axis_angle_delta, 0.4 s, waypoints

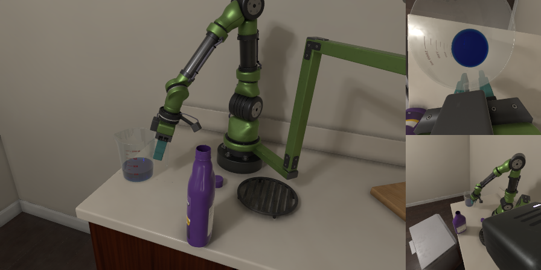R 298 -23 85, 24 -11 -96, -43 -90 0, 26. Camera 534 758 552, -40 -80 -44, -90 43 4

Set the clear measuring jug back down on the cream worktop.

position: 0.0 0.0 -0.1; rotation: 0.04 -0.96 0.28 0.1; gripper: 4.6
